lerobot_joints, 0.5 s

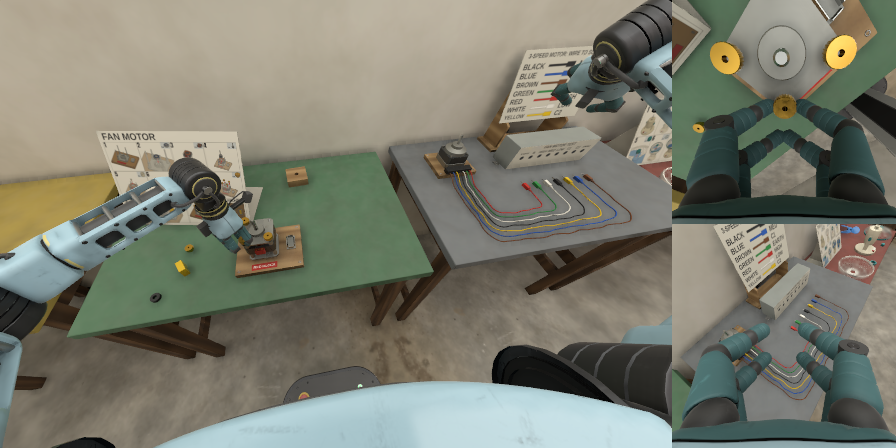R joints 102 82 -81 96 -136 86 -29, 523 -609 1239, 47 -67 -57, -82 -58 0, 28, tips 18 -22 131, 19 22 131, -19 22 131, -19 -23 131. L joints 68 44 -75 97 -106 91 -87, 489 190 940, 0 0 -100, -74 -67 0, 19, tips 19 18 130, 19 -17 130, -19 -6 127, -19 5 127. Torso joints 752. Base. Camera 127 -14 1444, 60 -10 -79, -17 -99 0
{"right_j1.pos": 101.6, "right_j2.pos": 82.1, "right_j3.pos": -80.5, "right_j4.pos": 95.7, "right_j5.pos": -136.5, "right_j6.pos": 85.8, "right_j7.pos": -28.6, "right_grip.pos": 25, "right_thumb_x.pos": 18.4, "right_thumb_y.pos": -22.1, "right_thumb_z.pos": 130.8, "right_index_x.pos": 18.6, "right_index_y.pos": 22.3, "right_index_z.pos": 131.2, "right_middle_x.pos": -18.6, "right_middle_y.pos": 22.2, "right_middle_z.pos": 130.6, "right_ring_x.pos": -18.6, "right_ring_y.pos": -22.6, "right_ring_z.pos": 130.8, "left_j1.pos": 67.5, "left_j2.pos": 44.5, "left_j3.pos": -75.1, "left_j4.pos": 97.2, "left_j5.pos": -106.1, "left_j6.pos": 90.7, "left_j7.pos": -87.2, "left_grip.pos": 17, "left_thumb_x.pos": 19.1, "left_thumb_y.pos": 18.1, "left_thumb_z.pos": 130.2, "left_index_x.pos": 18.6, "left_index_y.pos": -16.6, "left_index_z.pos": 130.3, "left_middle_x.pos": -18.6, "left_middle_y.pos": -5.9, "left_middle_z.pos": 126.5, "left_ring_x.pos": -18.6, "left_ring_y.pos": 5.2, "left_ring_z.pos": 126.8, "t1.pos": 752.1, "forward.pos": 0.0, "left.pos": 0.0, "turn_left.pos": 0.0}

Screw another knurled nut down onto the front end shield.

{"right_j1.pos": 101.6, "right_j2.pos": 82.0, "right_j3.pos": -80.5, "right_j4.pos": 95.8, "right_j5.pos": -136.5, "right_j6.pos": 86.0, "right_j7.pos": -28.6, "right_grip.pos": 25, "right_thumb_x.pos": 18.3, "right_thumb_y.pos": -22.3, "right_thumb_z.pos": 130.9, "right_index_x.pos": 18.6, "right_index_y.pos": 22.2, "right_index_z.pos": 131.3, "right_middle_x.pos": -18.6, "right_middle_y.pos": 22.5, "right_middle_z.pos": 130.7, "right_ring_x.pos": -18.6, "right_ring_y.pos": -21.8, "right_ring_z.pos": 130.7, "left_j1.pos": 71.2, "left_j2.pos": 43.0, "left_j3.pos": -78.6, "left_j4.pos": 92.0, "left_j5.pos": -103.7, "left_j6.pos": 88.8, "left_j7.pos": -150.1, "left_grip.pos": 4, "left_thumb_x.pos": 18.9, "left_thumb_y.pos": 13.6, "left_thumb_z.pos": 129.0, "left_index_x.pos": 18.6, "left_index_y.pos": -10.1, "left_index_z.pos": 128.6, "left_middle_x.pos": -18.6, "left_middle_y.pos": -4.9, "left_middle_z.pos": 126.9, "left_ring_x.pos": -18.6, "left_ring_y.pos": 4.3, "left_ring_z.pos": 126.8, "t1.pos": 752.1, "forward.pos": 0.0, "left.pos": 0.0, "turn_left.pos": 0.0}
